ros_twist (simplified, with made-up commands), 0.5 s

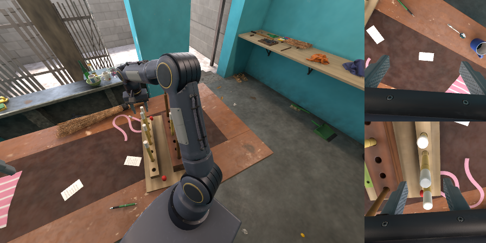R 529 -296 313, 0 0 -100, 56 83 0, 55. L 406 185 517, 0 0 -100, 0 100 0, 110. Base. Head -49 50. Camera 23 -58 831, 42 -48 -77, -76 -66 0

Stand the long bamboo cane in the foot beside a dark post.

right_twist: {linear: {x: 0.001, y: -0.002, z: -0.107}, angular: {x: 0.00, y: 0.01, z: -0.01}}
right_gripper: {position: 0.028}
left_twist: {linear: {x: 0.000, y: 0.000, z: 0.000}, angular: {x: 0.00, y: 0.00, z: 0.00}}
left_gripper: {position: 0.110}
cmd_vel: {linear: {x: 0.000, y: 0.000}, angular: {z: 0.000}}
head: {pan: 0.00, tilt: 0.00}
